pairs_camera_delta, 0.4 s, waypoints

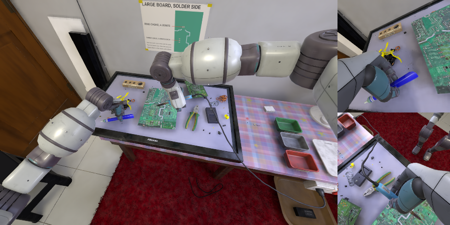R 63 -70 712, 18 -4 98, 21 98 0, 13, tips 19 42 153, 29 75 154, 5 76 155. L -292 24 818, 4 73 68, 20 66 -72, 18, tips 21 -38 153, 30 -77 155, 6 -77 155. Base. Head 0 52. Camera 1315, 0 -62 -78

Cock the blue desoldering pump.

R: position x=+0 y=+0 z=+0 rotation rx=+0.0 ry=-0.1 rz=-0.1 grip=-13 thumb thumb_x=+3 thumb_y=+29 thumb_z=-11 index index_x=+0 index_y=-19 index_z=-7 middle middle_x=+1 middle_y=-10 middle_z=-4 | L: position x=+3 y=+1 z=-4 rotation rx=-0.8 ry=-0.2 rz=-1.4 grip=-15 thumb thumb_x=+1 thumb_y=-12 thumb_z=-3 index index_x=+0 index_y=+7 index_z=-2 middle middle_x=+0 middle_y=+3 middle_z=-2 | base forward=+0 left=+0 turn_left=+0.0
